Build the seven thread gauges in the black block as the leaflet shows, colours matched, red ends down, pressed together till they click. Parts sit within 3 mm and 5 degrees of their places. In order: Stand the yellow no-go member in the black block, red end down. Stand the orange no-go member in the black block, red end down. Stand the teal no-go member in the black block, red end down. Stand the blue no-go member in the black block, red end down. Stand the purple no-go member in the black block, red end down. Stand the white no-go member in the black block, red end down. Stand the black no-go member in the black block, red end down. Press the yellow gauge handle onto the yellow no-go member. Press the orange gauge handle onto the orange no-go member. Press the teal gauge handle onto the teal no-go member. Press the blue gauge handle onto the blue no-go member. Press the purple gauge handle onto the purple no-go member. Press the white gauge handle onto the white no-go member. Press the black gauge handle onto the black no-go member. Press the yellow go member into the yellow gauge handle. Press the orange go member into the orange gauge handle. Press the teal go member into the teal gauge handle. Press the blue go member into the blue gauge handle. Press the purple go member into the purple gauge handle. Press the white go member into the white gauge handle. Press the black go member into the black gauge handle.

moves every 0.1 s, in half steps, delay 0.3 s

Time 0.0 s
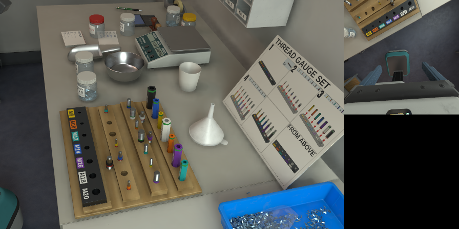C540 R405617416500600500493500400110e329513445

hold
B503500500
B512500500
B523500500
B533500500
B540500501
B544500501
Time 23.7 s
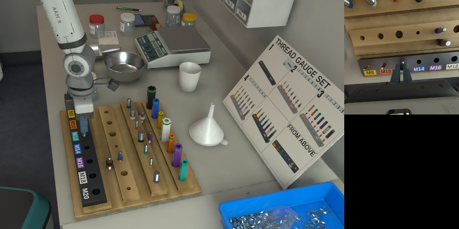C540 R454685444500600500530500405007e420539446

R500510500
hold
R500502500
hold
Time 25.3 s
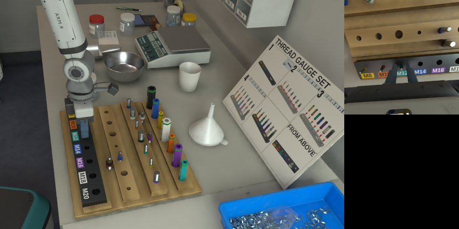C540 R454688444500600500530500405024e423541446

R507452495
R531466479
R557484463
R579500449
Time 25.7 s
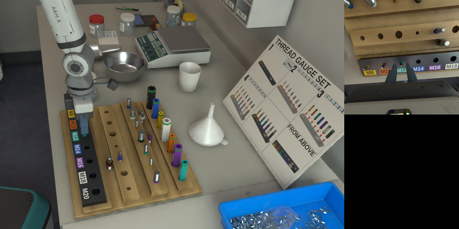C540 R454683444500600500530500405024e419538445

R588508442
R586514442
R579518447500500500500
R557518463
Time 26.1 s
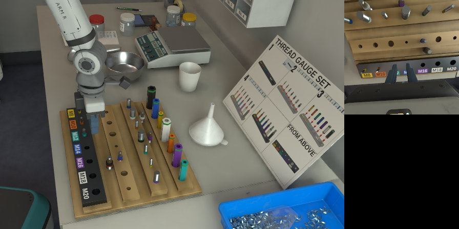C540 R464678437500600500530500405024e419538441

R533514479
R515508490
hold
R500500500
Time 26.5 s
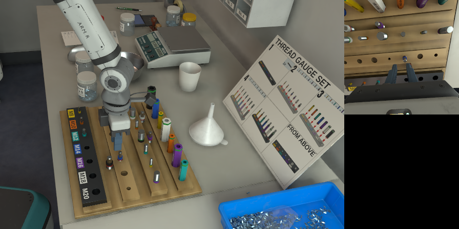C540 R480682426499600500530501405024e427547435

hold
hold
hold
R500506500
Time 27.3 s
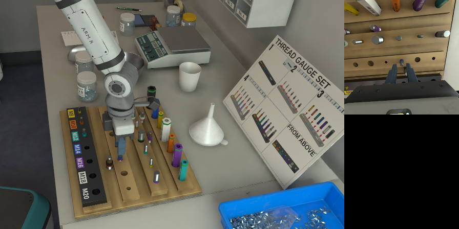C540 R482683425500600500530500405024e429549434

R500518500
hold
hold
R500500500500500500476
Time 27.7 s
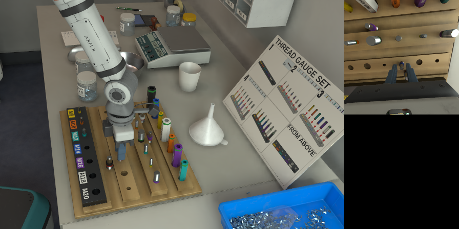C540 R482689425500600500530500405024e431552434

hold
hold
hold
hold
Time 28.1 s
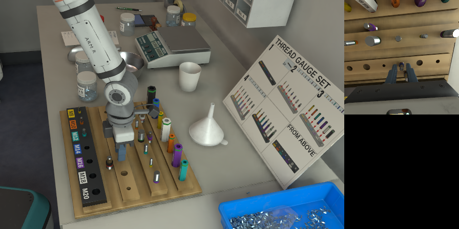C540 R482689425500600500530500405023e432553434

hold
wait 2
R498488500
R498476500
R496464501
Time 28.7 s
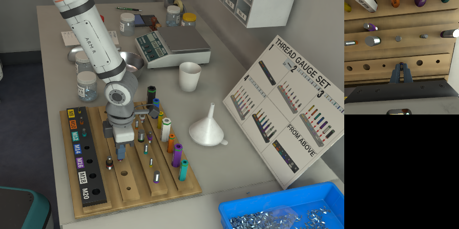C540 R482689425500600500530500405008e432553434

R492458501
R471458507
R448464514
R426472520
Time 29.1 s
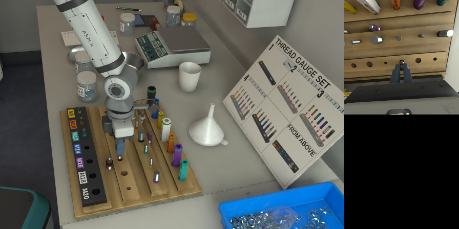C540 R481684425500600500530500405008e430550434

R414482521
R418500521
R434518516
R461526510
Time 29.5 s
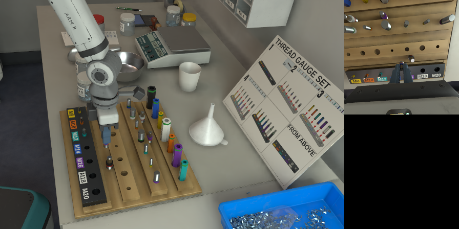C540 R470677428500600500530500405008e422541436

R483526505
R494514501
R498504500
hold
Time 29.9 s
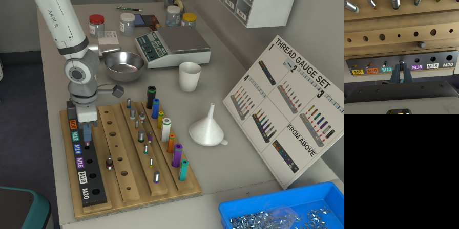C540 R458681431500600500530500405008e418537438

R500500500
hold
R500502500
R500504500
R502508500
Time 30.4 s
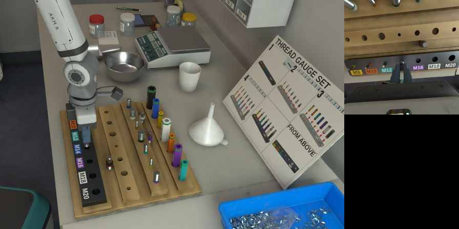C540 R458682431500600500530500405008e419539437

R500510500
R500510500
R500510500
R500512500
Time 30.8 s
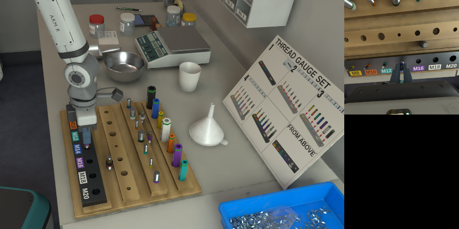C540 R458683431500600500530500405008e420539437

R500512500
R500510500
R500510500
R500510500
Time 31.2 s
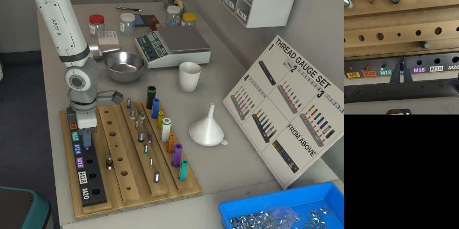C540 R458686431500600500530500405008e422541437

hold
hold
R500502500500500500517
hold
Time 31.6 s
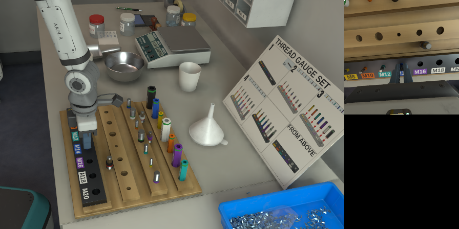C540 R458688431500600500530500405008e424543437

hold
hold
hold
hold
hold
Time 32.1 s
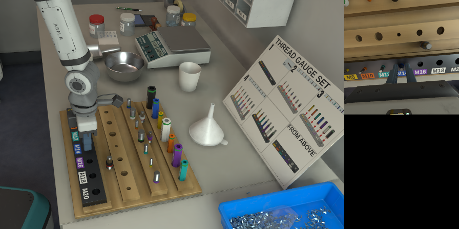C540 R458688431500600500530500405024e424543437

hold
R500486500
R504470501
R524454510
R549446519
R577450529
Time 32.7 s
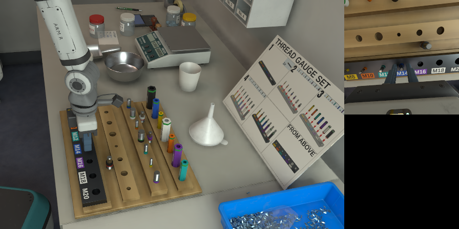C540 R458687431500600500530500405025e423542437

R590462535
R599476539
R601486539
R603496539
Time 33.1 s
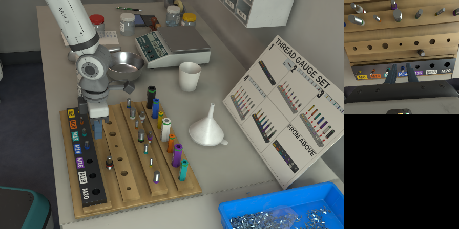C540 R467677435500600500530500405025e420539440

R599506537
R582524532
R560538523
R532540511
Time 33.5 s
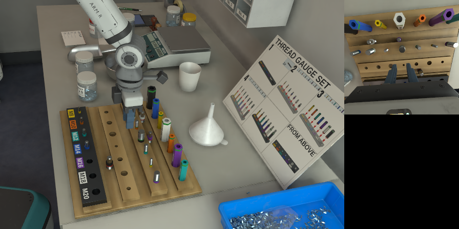C540 R489674443500600500530500405025e427545445

R513532504
R500518500
hold
hold
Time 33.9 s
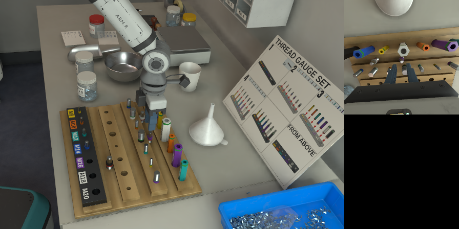C540 R502680448499600500530500405025e436556448

hold
R500500500
hold
R500506500
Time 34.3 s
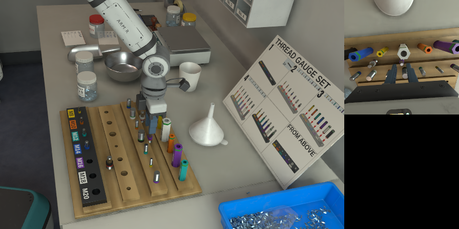C540 R502682448500600500530500405025e436558448

R500512500
R500522500
R500528500
R500526500
R500518500
R500508500
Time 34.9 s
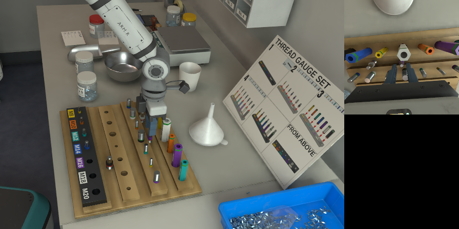C540 R502685448500600500530500405025e438559448

hold
hold
R500500500500500500475
hold
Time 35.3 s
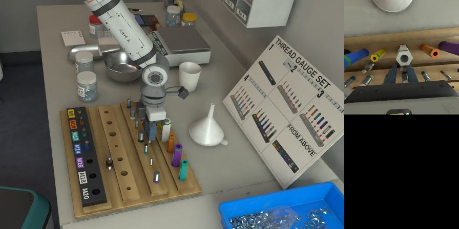C540 R502689448500600500530500405025e439562448

hold
hold
hold
hold
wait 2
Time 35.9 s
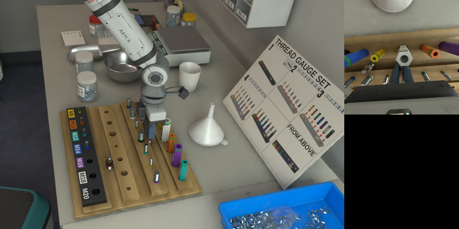C540 R502689448500600500530500405011e439562448

R500484500
R500464500
R498438500
R496424499
R491428493
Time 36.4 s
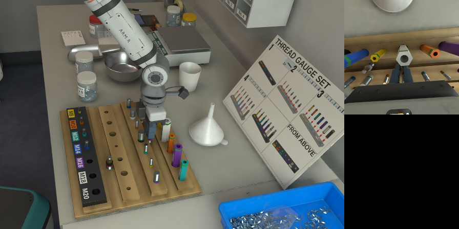C540 R502688448500600500530500405010e439562448

R481448485
R456472466
R431490448
R413502437
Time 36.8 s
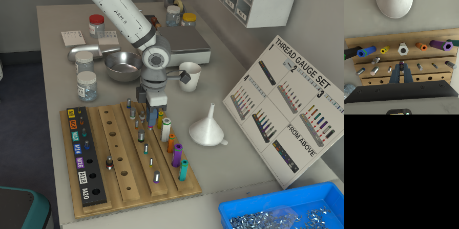C540 R502675447500600500530500405010e433553448

R409512433
R407520433
R409526433
R413530437
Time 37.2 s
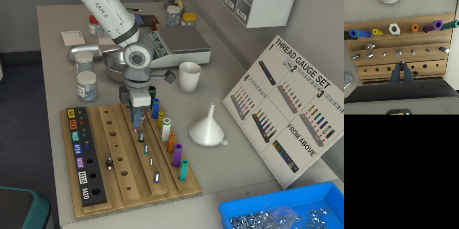C540 R489671438500600500530500405010e426544442

R424534443
R448532462
R468526479
R487514492
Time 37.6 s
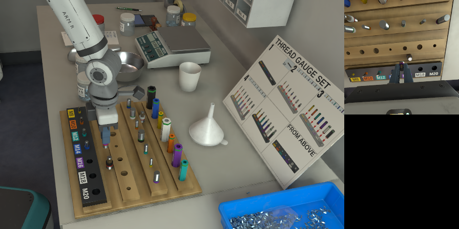C540 R470677424500600501530500405010e420540434

hold
hold
hold
R500500500
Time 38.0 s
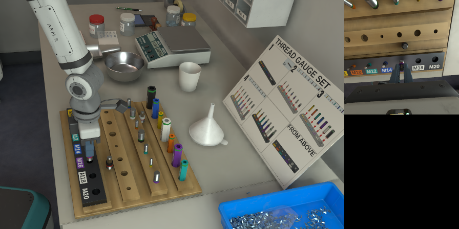C540 R462682419500600500531500405010e420541430

R500502500
R500506500
R500508500
R500510500
R500510500
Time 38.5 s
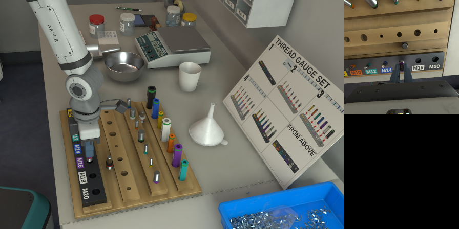C540 R462683419500600500530500405010e420541430

R500512500
R500512500
R500512500
R500510500
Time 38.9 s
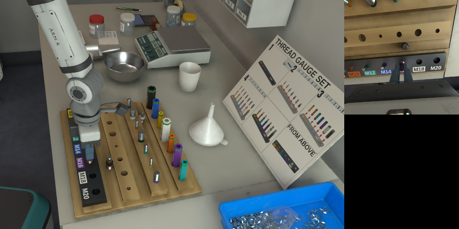C540 R462685419500600500530500405010e422542429

R500510500
hold
R498502500
hold
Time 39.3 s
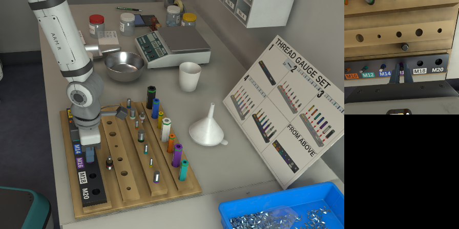C540 R462687419500600500530500405010e424544429

hold
R500502500500500500517
hold
hold
hold
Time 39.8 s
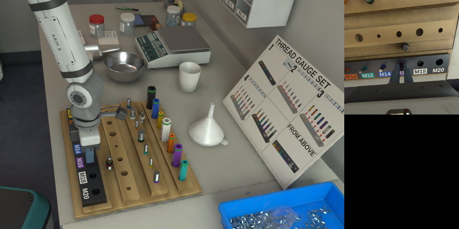C540 R462688419500600500530500405010e424545429

hold
hold
hold
hold
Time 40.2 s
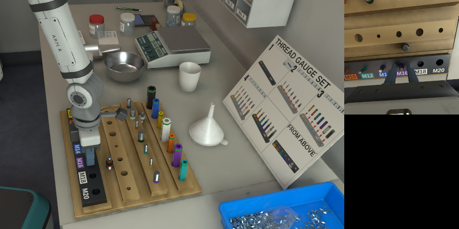C540 R462688419500600500530500405027e424545429

R500486500
R500474500
R503464506
R511462517
R527466542
R541476567
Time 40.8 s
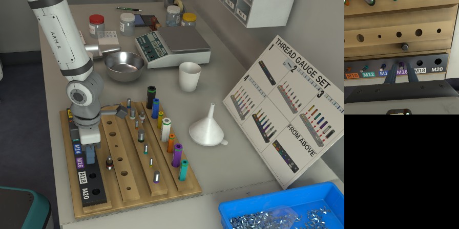C540 R462686419500600500530500405027e423543429

R549484581
R554490587
R556494590
R556496590
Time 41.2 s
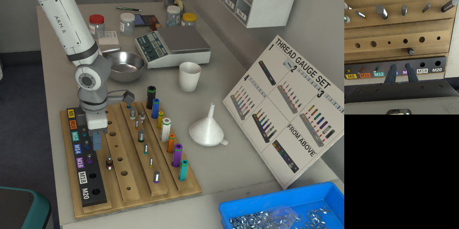C540 R467679427500600500530500405027e421540435

R556498590
R555500591
R555504591
R554506585
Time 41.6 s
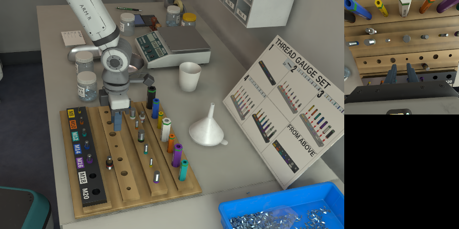C540 R479677445500600500530500405027e425543446

R546510572
R533514554
R517520530
R505522509
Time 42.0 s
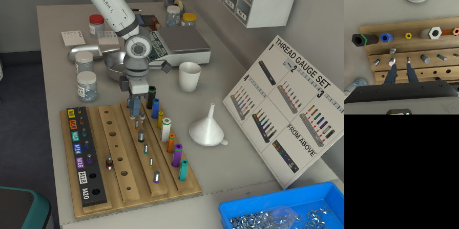C540 R490678464500600500530500405027e430549457

R500516500
hold
R500500500
hold
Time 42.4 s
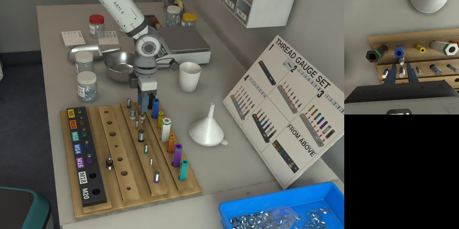C540 R495682471500600500530500405027e433555461

R500500500
R500506500
R500512500
R500522500
R500528500
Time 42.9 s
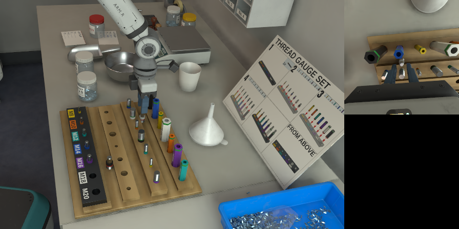C540 R495683471500600500530500405027e433555461

R500524500
R500516500
R498508500
hold
